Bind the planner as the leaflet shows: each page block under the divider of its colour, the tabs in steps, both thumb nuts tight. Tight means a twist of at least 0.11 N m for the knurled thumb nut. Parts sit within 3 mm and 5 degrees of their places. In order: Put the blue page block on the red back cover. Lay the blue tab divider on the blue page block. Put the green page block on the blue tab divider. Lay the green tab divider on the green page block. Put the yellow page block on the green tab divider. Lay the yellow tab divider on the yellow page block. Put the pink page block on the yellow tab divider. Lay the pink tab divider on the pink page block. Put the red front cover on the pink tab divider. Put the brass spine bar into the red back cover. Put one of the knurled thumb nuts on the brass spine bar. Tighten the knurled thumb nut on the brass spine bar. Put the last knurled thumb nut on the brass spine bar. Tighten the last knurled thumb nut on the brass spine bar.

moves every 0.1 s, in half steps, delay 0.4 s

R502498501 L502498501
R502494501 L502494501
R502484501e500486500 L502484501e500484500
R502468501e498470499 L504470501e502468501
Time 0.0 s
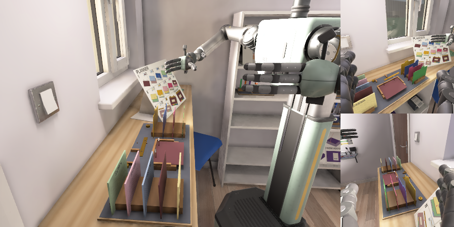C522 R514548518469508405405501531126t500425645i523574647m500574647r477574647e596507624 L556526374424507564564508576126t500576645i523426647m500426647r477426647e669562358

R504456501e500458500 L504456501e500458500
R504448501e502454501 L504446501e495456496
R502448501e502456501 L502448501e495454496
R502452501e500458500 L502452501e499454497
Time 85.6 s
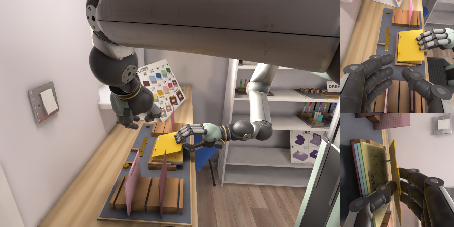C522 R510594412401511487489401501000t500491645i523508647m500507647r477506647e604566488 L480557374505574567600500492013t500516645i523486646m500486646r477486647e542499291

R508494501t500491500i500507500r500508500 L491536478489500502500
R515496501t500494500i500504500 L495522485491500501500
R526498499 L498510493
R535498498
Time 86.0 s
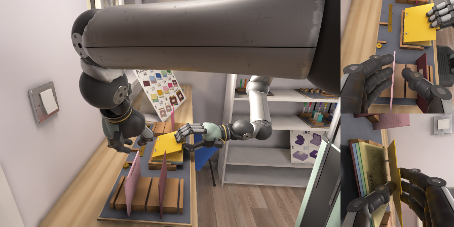C522 R510593412401511487489401501003t500489644i523510646m500510646r477509646e604566488 L476571365505582557600500491013t500516645i523486646m500486646r477486647e539501295

R539498499
R539500499
R530498500e526504499
R522500500e527504497
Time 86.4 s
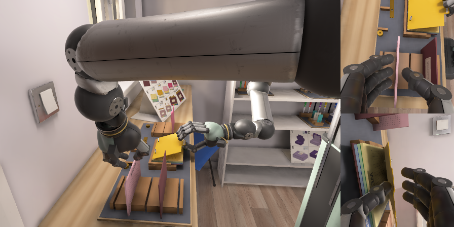C522 R514592412401511487489401501016t500481644i523516646m500516646r477515646e607567488 L474576362505585553600499492013t500516645i523486646m500486646r477486647e538501296

Rt500501500e513502499
R504498501
hold
hold
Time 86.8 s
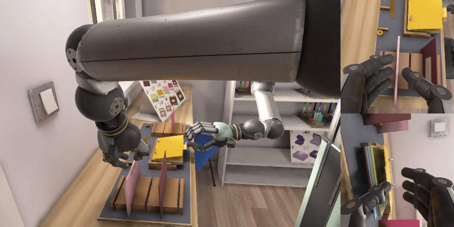C522 R521592411401511487488401501017t500481644i523516646m500516646r477516646e613567488 L474576362505585553600500492013t500516645i523486646m500486646r477486647e538501296

R497492507498498495500 L503502499493500502500
R490484515494496487500 L503506497486500503500
R482474525489492477500 L503512493475500504500
R475464533486490469500 L504520491467500503500e480474525
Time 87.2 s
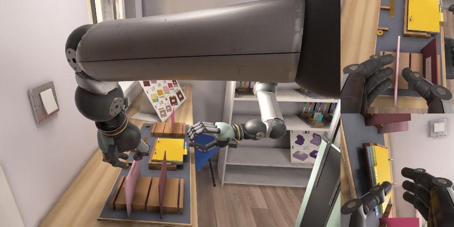C522 R521592411401511487489401501016t500482644i523516646m500516646r477516646e614567488 L474576362505585553600500492013t500516645i523486646m500486646r477486647e538501296

R468456539484486464500 L504526489465500502500e475472531
R465450542481484459500 L502526488469500503500e478474530
R471456538484488464500 L503522493480500503500e483484523
R478462530486490469500 L501516496489500502500e489494517
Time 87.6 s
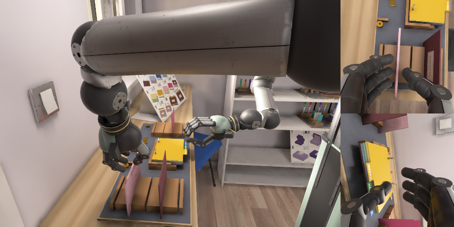C522 R517588416405526482473404507016t500482644i523516646m500516646r477516646e610563499 L474579360503592538600500492013t500516645i523486646m500486646r477486647e536498299

R481466523489488472500e448412583 L503512497493500502500t500499500r500501500e494498511
R480468525488490474500e442402576 L503508497t500496500i500504500m500504500r500504500e495498507
R482474525490492475500e444408558 L503504499t500495500r500505500
R482476525490490475500e448416542 L502502501t500495500i500504500m500504500r500505500
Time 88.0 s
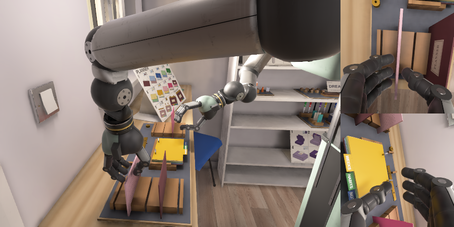C522 R510579424417547469447416515016t500482644i523516646m500516646r477516646e600549518 L474585358502597522600500492013t500516645i523486646m500486646r477486647e532494303

R479472528487488472500e449420532 L504502501t500495500i500504500m500504500r500505500
R471466538484488462500e449424522 Lt500495500i500504500m500504500r500505500
R465460542485486456500e449432511 L503498499t500495500i500504500m500504500r500505500
R464456546483484453500 Lt500501500i500502500m500502500r500500499
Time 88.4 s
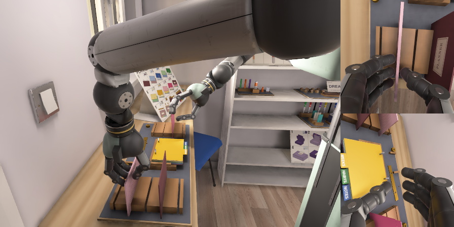C522 R506573429429558461432428517016t500482644i523516646m500516646r477516646e589530531 L474586357501598521600500492006t500513645i523489646m500489646r477490647e532494304

R462454545481484453500 L503492499t500491495i500504498m500504498r500505497
R462454544481486453500 L504480500t500480488i500510495m500510495r500511494
R463452542481486454500e436462476 L503462503504500500500t500470480i500515492m500515492r500516492
R467458537481486459500e436462472 L505442510511500500500t500471481i500515492r500516492e502466490
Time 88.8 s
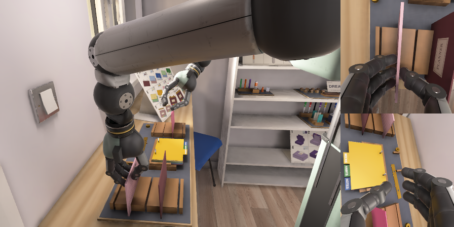C522 R498565438452570448413453517016t500482644i523516646m500516646r477516646e580515535 L474586357501598521600500492001t500511646i523491647m500492647r477492647e532494304

R471462532484488464500e436466465 L506420519518500498500i500515493m500515493r500516493e506460483
R481472523490490475500e447470470 L508406529527500497500t500472483e511470481
R489482513495494485500e463478478 L512404537533500497500e515482478
Re480490486 L514406542535500498500t500473483e519490473
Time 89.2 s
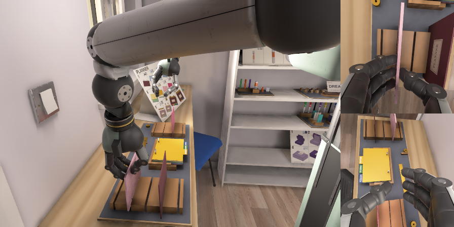C522 R491556448482573434402486512016t500482644i523516646m500516646r477516646e569507532 L474579359501597524600501492000t500508644i523493646m500493646r477493646e533490301

L519420546533500504500e520498469
R503498499500500500500 L531446554527502514500e529522464
L545474564520502527500e535536458
L556502568512502537500e541536458
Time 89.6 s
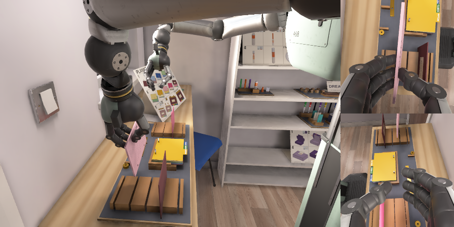C522 R488552451495571430400500508016t500482644i523516646m500516646r477516646e562502528 L476558367502589545600501492000t500508644i523492646m500493646r477493646e537485295

L564516573509502544500
L568524575508500548500
L568528575505498549500
L565530571505498549500
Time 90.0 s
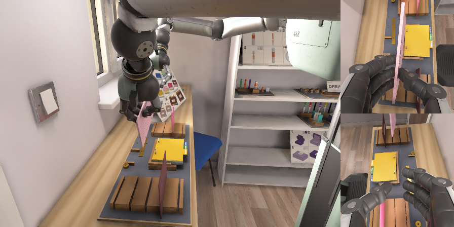C522 R488552451495571430400500508016t500482644i523516646m500516646r477516646e562502527 L484552381487581558597521492000t500508643i523492646m500493646r477493646e545491285

R502498501 L556532562504496546500
L548538548503492544500e515570510
L540538536501490543500e527588512
L526534521497488535500e539600515
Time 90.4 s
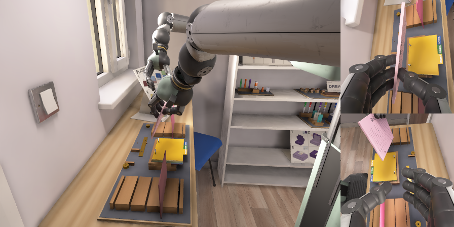C522 R488552451495571430400500508016t500482644i523516646m500516646r477516646e561502527 L497558397460569560583555493000t500508643i523492646m500493646r477493646e550501282

L520536510498486529500e545602521
L516532508498488527500e546602532
L514534507498488527500e547604545
L516540508497486531500e555612563
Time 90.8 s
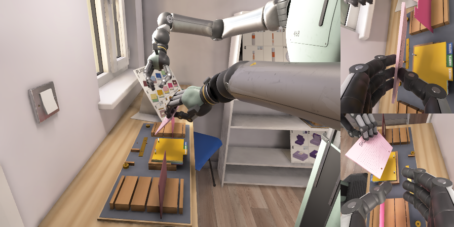C522 R488552451495571430400500508016t500482644i523516646m500516646r477516646e561502527 L505565405437554556564577497000t500508643i523492646m500493646r477493646e555519285

L514540507496484533500e563606573
L518548509495482537500t500474484i500516492m500516492r500517492e568600581
L523554513495480543500e563588590
L524552515494480545500e566574591
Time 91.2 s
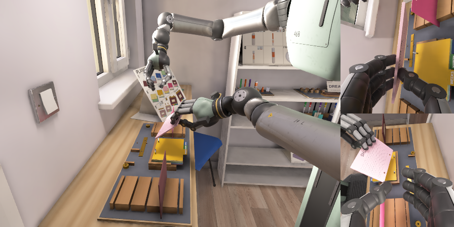C522 R488552451495571430400500508016t500482644i523516646m500516646r477516646e561502527 L508573407424542549548587501000t500508643i523492646m500493646r477493646e566541294

L522548517493480542500e577564586
L519538513496484533500e570548571
L514524507498490523500e546528547
L509514504498494512500e526514527
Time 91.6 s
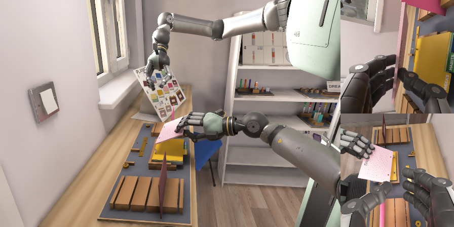C522 R488552451495571430400500508016t500482644i523516646m500516646r477516646e561502527 L512584410409520537522598501000t500508643i523492646m500493646r477493646e580559311

hold
hold
hold
hold
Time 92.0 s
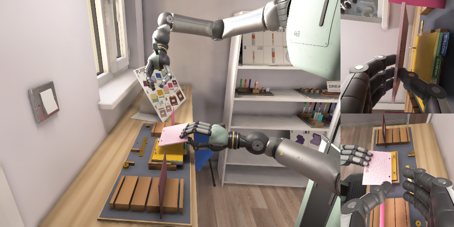C522 R488552451495571430400500508016t500482644i523516646m500516646r477516646e561502527 L515590412404505528505600499000t500508643i523492646m500493646r477493646e591566322

hold
hold
R504498495 L500498496501500503500
hold
L501498496500500500500
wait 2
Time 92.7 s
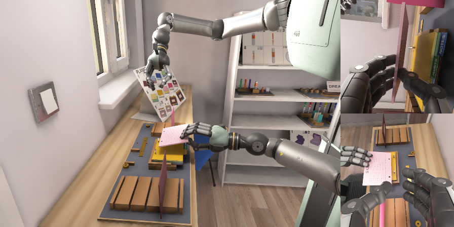C522 R488552451495571430400500508016t500482644i523516646m500516646r477516646e561502527 L515590412404504528504600500000t500508643i523492646m500493646r477493646e591566322

L498500493
L494504487501500503500t500475485m500517491r500517491e509500493
L488506481503500503500e515500489
L486508475e508496484
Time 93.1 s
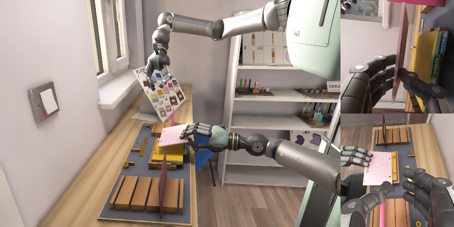C522 R488552451495571430400500508016t500482644i523516646m500516646r477516646e561502527 L514590411404504528504600500000t500508643i523492646m500493646r477493646e591566322

L484506475504502501500
L486506480
L492502488
L498500495500500496500
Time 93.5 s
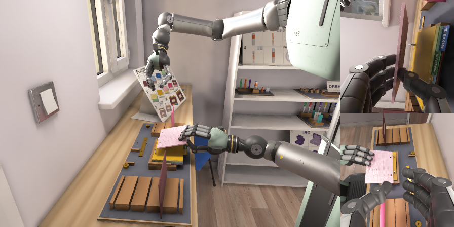C522 R488552451495571430400500508016t500482644i523516646m500516646r477516646e561502527 L512591409404503528503600501000t500508643i523492646m500493646r477493646e593566320

L501500498499500491500
L501500498499500491500
L500500496499500491500
L501500498500500494500
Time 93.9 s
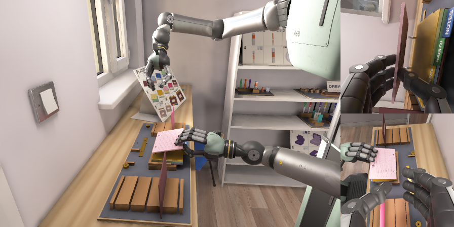C522 R488552451495571430400500508016t500482644i523516646m500516646r477516646e561502527 L509592405404502529503600502000t500508643i523492646m500493646r477493646e593565317

L500500500500500494500
L500500500500500494500
L501498498500500496500
L501498498
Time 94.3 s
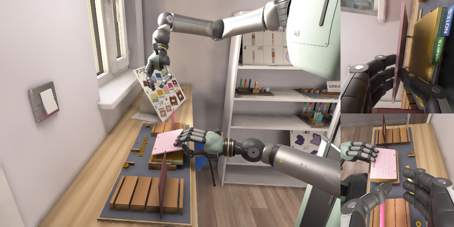C522 R488552451495571430400500508016t500482644i523516646m500516646r477516646e561502527 L509593405405509529510600501000t500508643i523492646m500493646r477493646e592565316

L501498498501500498500t500475486i500517491
hold
hold
hold
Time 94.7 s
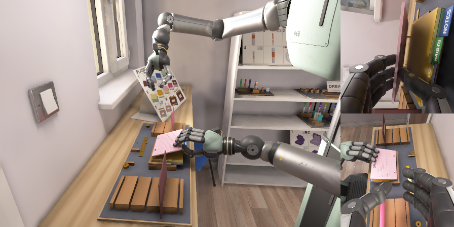C522 R488552451495571430400500508016t500482644i523516646m500516646r477516646e561502527 L509593405405513529513599501000t500508643i523492646m500493646r477493646e592564315

R507506503502500501500 Lt500487494i500509496m500509496r500509496
R515516510504500500500 Lt500499500i500501500m500501500r500501500
R528530521509500499500 Lt500501500i500499500m500499500r500499500
R536542530513500499500 L503496499
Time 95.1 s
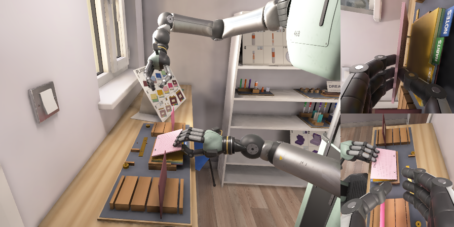C522 R488552451495571430400500508016t500482644i523516646m500516646r477516646e561502527 L509593405405513529514599501000t500508644i523493646m500493646r477493646e592564315

R544554536517500500500 Lt500500499i500499499m500499499r500500499
R547558539520500499500 L501496498t500501499r500499499
R546554536518500498500 Lt500504500i500496500m500496500r500496500
R541548532515500499500 L503494497t500504500r500496500
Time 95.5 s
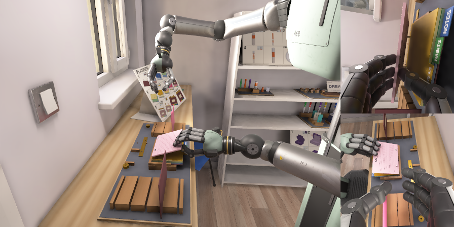C522 R493558456495575434400500508016t500482644i523516646m500516646r477516646e565503530 L509593405405513529514599501002t500510644i523491646m500491647r477491647e592564315

R530534524511500500500 L508494496m500497500r500497500
R520522514507500498500 L514496497t500501500i500499500m500499500r500499500
R511510504504500500500 L525498496
L534498496
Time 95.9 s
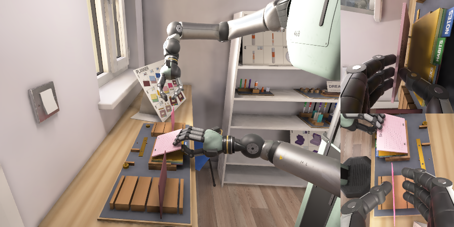C522 R502571464496583444400500508016t500482644i523516646m500516646r477516646e572505534 L509592405405513529514599501007t500513644i523488646m500488646r477488646e592564315

L538498495
R503498499 L538498495
L527498495m500499500r500499500
L520500497t500501500i500499500e503502499
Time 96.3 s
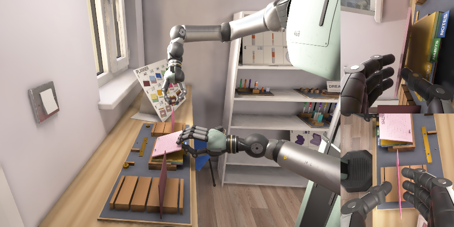C522 R505574466496585447400500508016t500482644i523516646m500516646r477516646e574505535 L513592405405513529514599501009t500515644i523487646m500487646r477487646e595564314

L510500497r500498500e496500500
Lm500499500
hold
Li500499500
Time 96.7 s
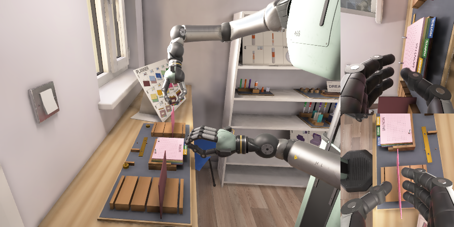C522 R505574467496585447400500508016t500482644i523516646m500516646r477516646e574505535 L520592404405513529514599501010t500515644i523487646m500487646r477487646e598565313

Lt500501500
R501502496506500500500 L498492495502502494500
R502510494513500499500 L489484489503504486500
R500518487524502498500e466484483 L477474481505506476500t500500501
R501526485533502497500e452472475 L470466476507510469500
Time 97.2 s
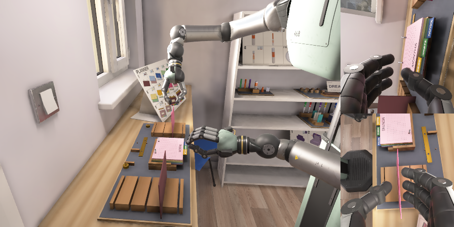C522 R505574466496585447400500508016t500482644i523516646m500516646r477516646e574505535 L520592404405513529514599501012t500515644i523486646m500486646r477485646e598565313

R501530485535500498500e444476466 L464456471510514461500
R502534488533500497500e451480467 L462452471512516457500
R500526494522500500500e463488473 L469456475510514463500
R501516496511500500500e480496484 L477466481507510470500e440414433
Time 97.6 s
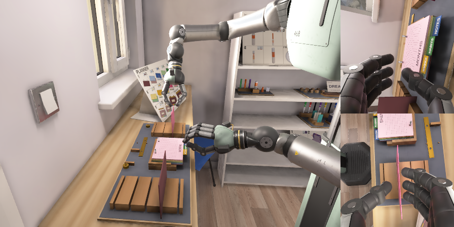C522 R505578465497592462400500508016t500482644i523516646m500516646r477516646e567502532 L515587401410527534530595504012t500516645i523486646m500486646r477485646e593560304

R504512500506500500500t500499500m500501500e487498489 L478468483506510472500
R504510500t500503500i500497500m500497500r500496500e492500493 L477470483507510470500
R502508501i500496500 L477474481505510470500e442408461
R502504501r500496500 L476474478505512470500e439410475
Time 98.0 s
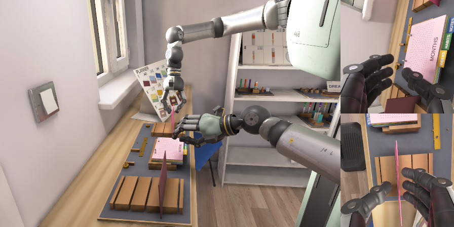C522 R504584464498598478400500508016t500482644i523516646m500516646r477516646e560499527 L508579396424547544555583507012t500516645i523486646m500486646r477485646e580543287

Rt500503500i500496500m500496500r500495500 L470470476506512466500e444418483
R502500501t500503500i500496500 L462464471507514458500
Rt500503500i500496500m500496500r500495500 L459458468509514452500
R503498499t500503500i500496500m500496500r500495500 L457456467510514450500
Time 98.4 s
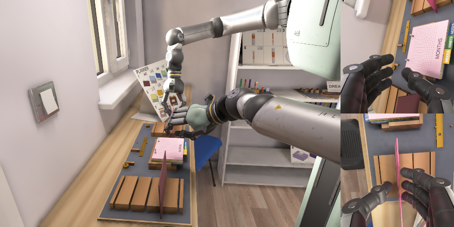C522 R505587464498598479400500508011t500485644i523513646m500514646r477512646e559499526 L502572392438559551571570506012t500516645i523486646m500486646r477485646e568524279

R503488499t500503500i500496500r500495500 L456454469510516450500
R503476499t500503501i500496500m500496501 L456454469509516452500
R503456497496500500500t500503501m500496501e502474507 L457454471509514454500
R503434493487500500500t500499500i500500499m500501500r500499500e509458516 L462458475509512459500e440466546
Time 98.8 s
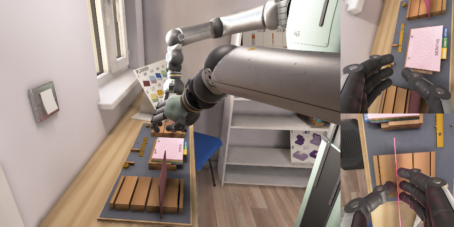C522 R504587464498598479400500508004t500487644i523508646m500510646r477507647e559500526 L494564386464571561590544503012t500516645i523486646m500486646r477485646e559511278

R502416490478500500500t500511495i500495497m500496497r500493497e519462522 L470466482508510467500e448464542
R503402486470500501500t500521487i500489494m500490494r500487493e530470528 L479474488504508478500
R503398480464500504500t500529481i500484492m500486492r500483490 L492486493502504488500
R502404473465500508500t500527483r500484492 L499492497
